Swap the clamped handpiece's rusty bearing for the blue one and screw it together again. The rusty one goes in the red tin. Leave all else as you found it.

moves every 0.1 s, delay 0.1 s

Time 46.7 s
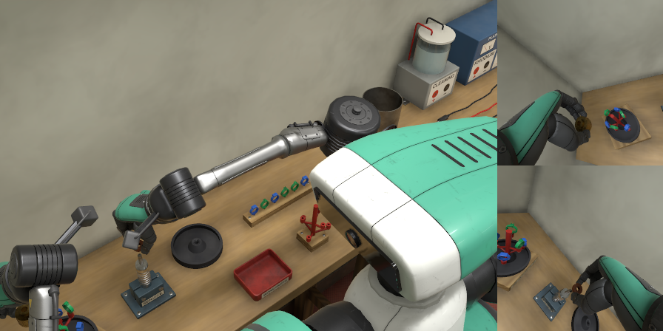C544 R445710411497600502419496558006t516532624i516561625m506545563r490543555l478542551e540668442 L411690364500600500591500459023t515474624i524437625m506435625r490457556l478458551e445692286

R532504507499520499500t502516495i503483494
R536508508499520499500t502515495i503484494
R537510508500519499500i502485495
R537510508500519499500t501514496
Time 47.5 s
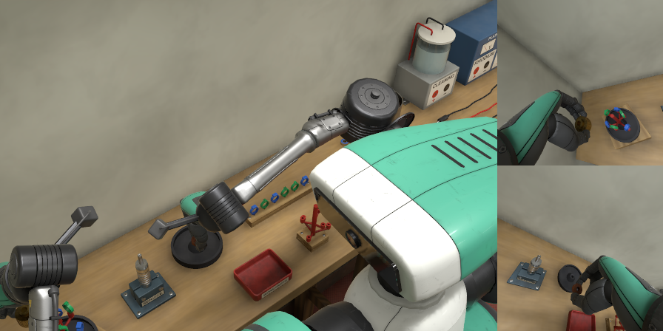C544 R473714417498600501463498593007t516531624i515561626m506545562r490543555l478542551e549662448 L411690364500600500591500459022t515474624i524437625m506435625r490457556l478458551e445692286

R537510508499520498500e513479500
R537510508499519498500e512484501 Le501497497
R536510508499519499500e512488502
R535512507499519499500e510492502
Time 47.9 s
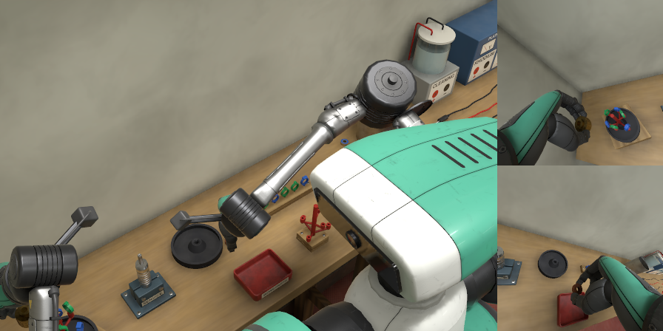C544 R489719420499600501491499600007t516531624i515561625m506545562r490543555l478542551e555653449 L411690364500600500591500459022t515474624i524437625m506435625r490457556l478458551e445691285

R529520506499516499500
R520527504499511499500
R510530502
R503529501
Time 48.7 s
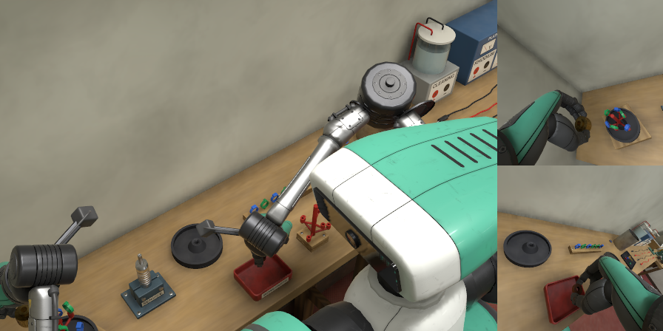C544 R501734423500600500515500599007t516531624i515561625m506545562r490543555l478542551e556657452 L411690364500600500591500459022t515474624i524437625m506435625r490457556l478458551e446691285

R501513499
R501526498
R501531498
R500528499
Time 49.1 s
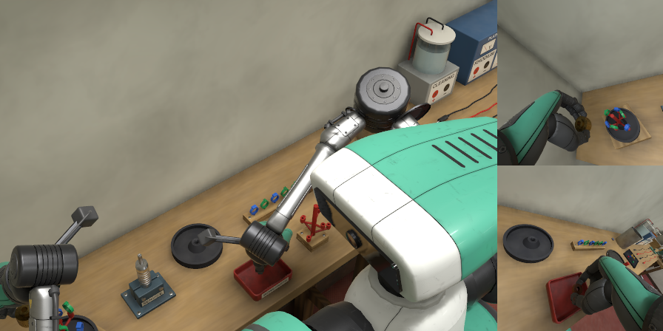C544 R502742422500600500515500599007t516531624i515561625m506545562r490543555l478542551e554659451 L411690364500600500591500459022t515474624i524437625m506435625r490457556l478458551e446691285

R501521500
R501517499t500511497i501490497
Rt500504499i501497499
R500506499t500499500i500501500
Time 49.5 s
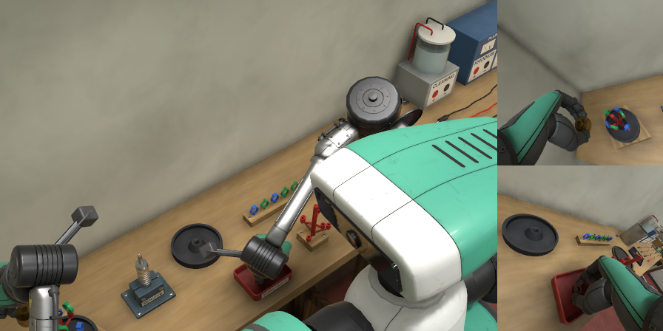C544 R502749422500600500515500599007t516530624i515561625m506545562r490543555l478542551e551664451 L411690364500600500591500459022t515474624i524437625m506435625r490457556l478458551e446691285

Ri500501500
R500506500499499499500t500498500i499502500
Rt500497500i499503500
Rt500494500i499508500m500500502r500499501l500499501
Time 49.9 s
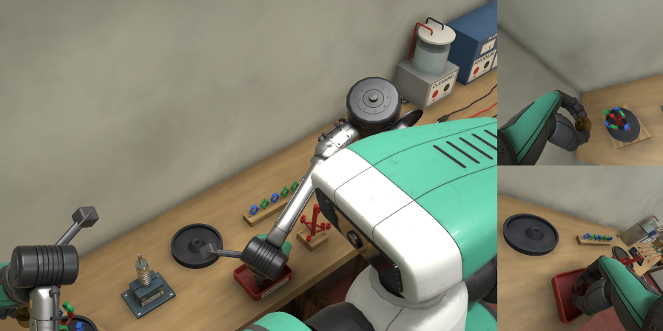C544 R502749422500600500515500599009t515529624i515562625m506545562r490543555l478542551e551664451 L411690364500600500591500459022t515474624i524437625m506435625r490457556l478458551e446691285

Rt500491501i500510501r500499502
R501504500500499499500t500490501i500511501m500499507r500499505l501498505
R501497500t500489501i500511501m500499504r500499504l501499503
R501488500i499510501m500499507r500499507l501499505
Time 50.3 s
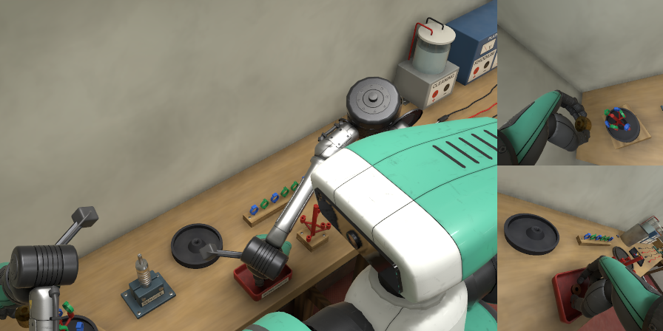C544 R502749422500600500514500599016t516525624i516568625m507544567r490542559l478540554e551664451 L411690364500600500591500459022t515474624i524437625m506435625r490457556l478458551e446691285

R500476501t499498501i499503501m500500506r500499506l500499505
R500470500t500508500i500495500
R501473500t500504500i500498500
R501480500t500504499i500497499 Lt502484496i498506498m500511495
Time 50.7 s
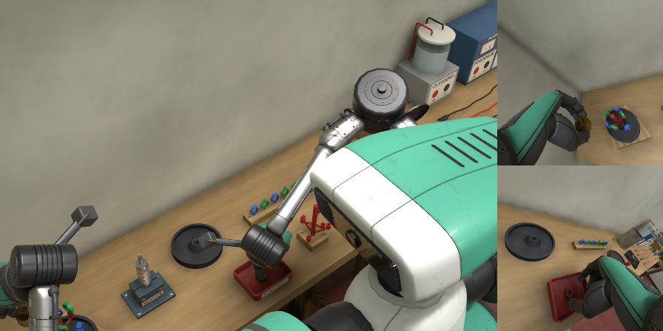C544 R502740422500600500514500599020t515523625i515572626m507543574r490540566l478539559e554660451 L411690364500600500591500459022t515474624i524437625m506435625r490457556l478458551e446691285

R500489500t500501500i500498500
Rt500501500
Rt500499500
Rt500499500
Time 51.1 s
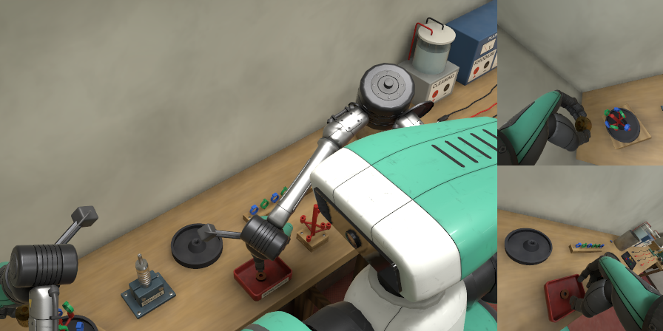C544 R502736422501600500514500599018t515524624i515570625m507544574r490540566l478539560e555657451 L411690364500600500591500459023t516474624i524437625m506436624r490457556l478458551e446691285

Ri500501500
Rt515505500i500511500m499499504r500500501 Lt500483496m500510496
Rt540525492i501533497m498509530r499500517l501499504
Rt550545477i505556484m496551551r496526548l497508529
Rt535559462i508554477m498596531r492578546l487543544
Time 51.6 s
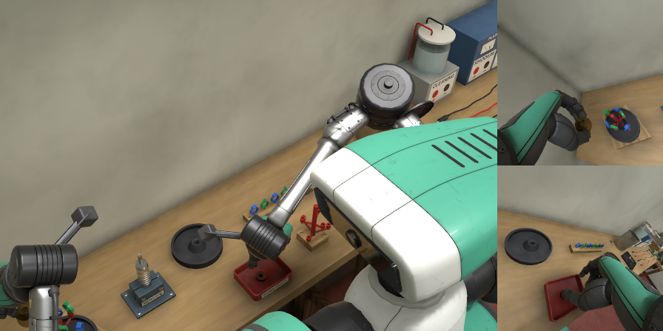C544 R502736422501600500514500599018t544537622i515593625m505546595r490539577l479538563e555657451 L411690364500600500591500459023t516474625i524437625m506436625r490457556l478458551e446691285

Rt500559455i509535479m500593499r493597514l479576523
Rt486538471i507516487r496575483l485573495
Rt490514490i504505495m501516489r501524488l494537487
Rt497501501i502497503m500499501r501504497l499512491
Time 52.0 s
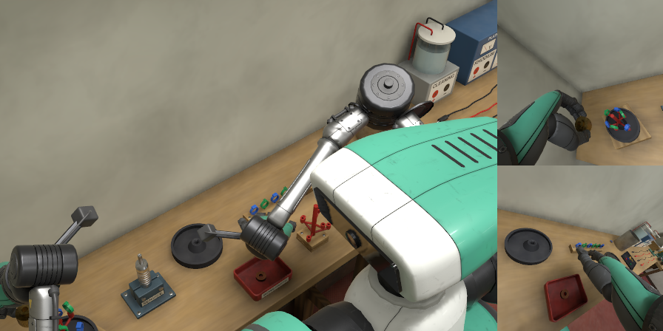C544 R502736422501600500514500599027t559601575i526640601m504646609r482638604l460615593e555657451 L411690364500600500591500459023t516474625i524437625m506436625r490457556l478458551e446691285

Rt495492510i502487512m500451519r502476514l501495504
Rt488486515i502481515m501404497r504424508l507457515 Lt499483495i499505499
Rt480481515i502478514m501407456r506404469l516423493
Rt480486509i501486508m501447442r505431444l516431461
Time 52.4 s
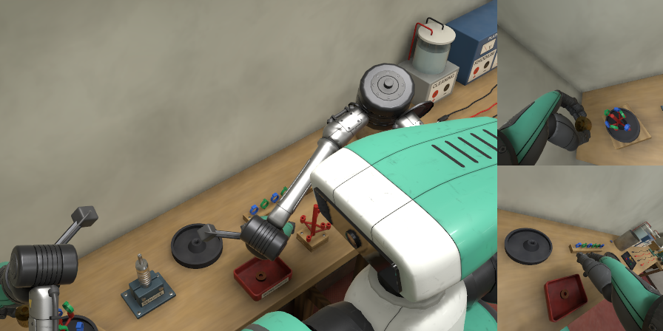C544 R502736422501600500514500599000t550591589i528624614m505569619r486582619l463590604e555657451 L411690364500600500591500459023t515474624i524437625m506436625r490457556l478458551e446691285

Rt486492503i500490505r503477449l516467453
Rt494498498i500494503m500499488l505496471
Rt499497501m500500493r500501493l501500494
R500497501t501497501m500501495r500501497l500501496
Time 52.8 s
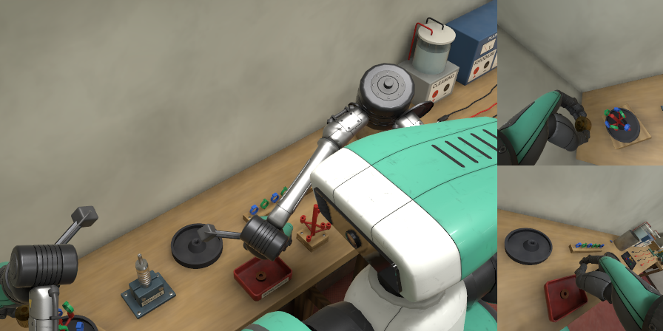C544 R502736422501600500514500599000t532581593i529611621m505540568r490537560l478537557e555657451 L411690364500600500591500459023t515474624i524437625m506435625r490457556l478458551e446691285

R500486504
R500472509500501501500t500499500l500500498
R500459514500502500500e520473499
R501452518500502500500e524459490
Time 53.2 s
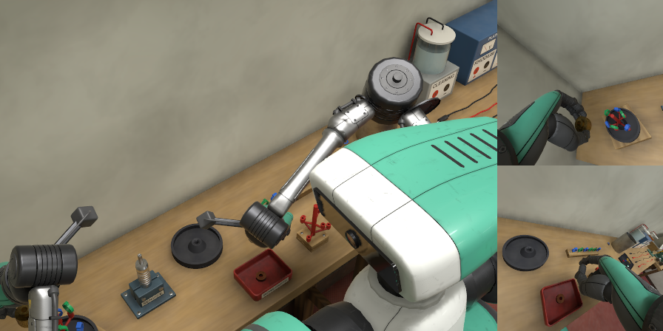C544 R502728425500600500515500599000t533578595i529610622m506541564r490538558l478537555e558655452 L411690364500600500591500459023t515474624i524437625m506435625r490457556l478458551e446691285

R505453525500502500500e531460491
R511460533500503500500e536477501
R519476541500503500500e540494511
R525493547e542504515
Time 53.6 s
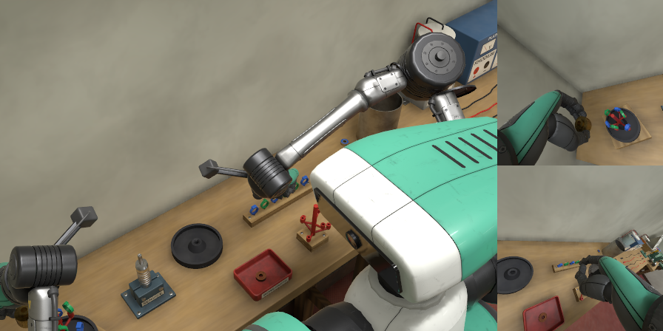C544 R505709437500600500518500598000t533578594i529610622m506541564r490538558l478537555e571641450 L411690364500600500591500459023t515474624i524437625m506435625r490457556l478458551e446691285

R528501550500502500500
R529502550501503500500
R529505548
R529507547501502499500
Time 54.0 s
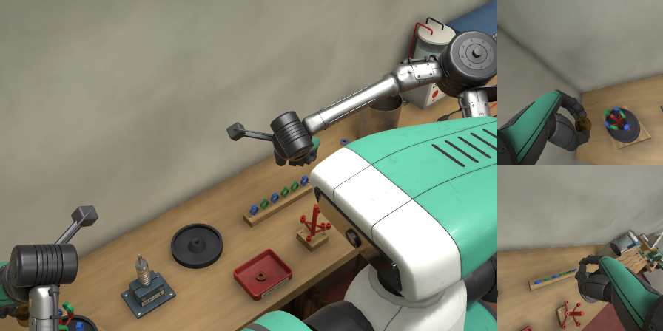C544 R517709458500600500521500598000t533578594i529610622m506541564r490538558l478537555e590644456 L411690364500600500591500459023t515474624i524437625m506435625r490457556l478458551e446691285

R530513546500502499500
R531517544500502500500
R532521543501503500500
R532522541501503500500
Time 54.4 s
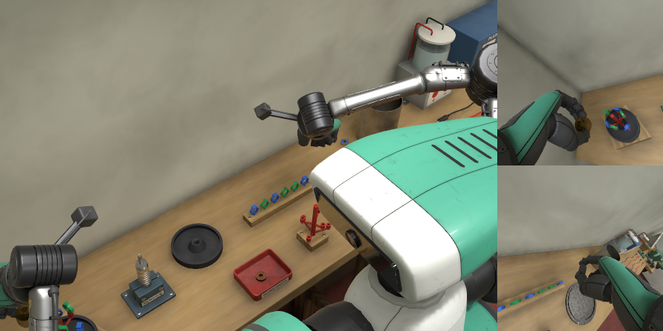C544 R529715477500600499524501597000t533578594i529610622m506541564r490538558l478537555e606652459 L411690364500600500591500459023t515474624i524437625m506435625r490457556l478458551e446691285

R532523540501502500500
R532523540501502500500
R532523541501502500500e524526498
R532523540500502500500
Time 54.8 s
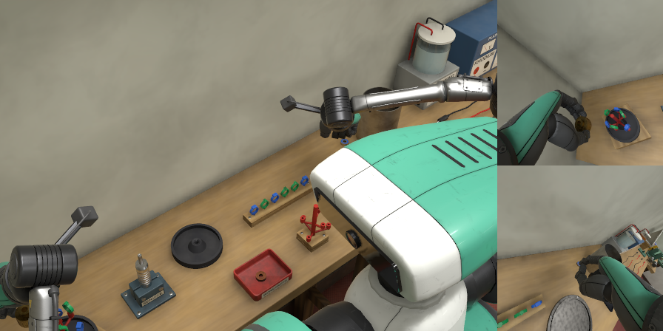C544 R543725495500600500527500596000t533578594i529610622m506541564r490538558l478537555e619661459 L411690364500600500591500459023t515474624i524437625m506435625r490457556l478458551e446691285

R529524537500502500500
R524524531501502500500
R514526518e506515501
R506525507501501500500e501515502 Le500500500
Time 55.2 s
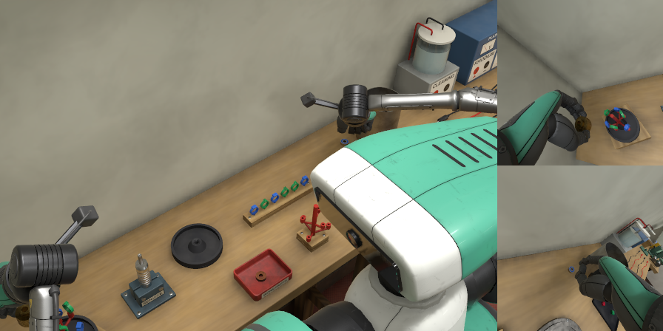C544 R555736509500600499530501596000t533578594i529610622m506541564r490538558l478537555e627670458 L411690364500600500591500459023t515474624i524437625m506435625r490457556l478458551e446691285

R501516501e498510502
hold
hold
hold
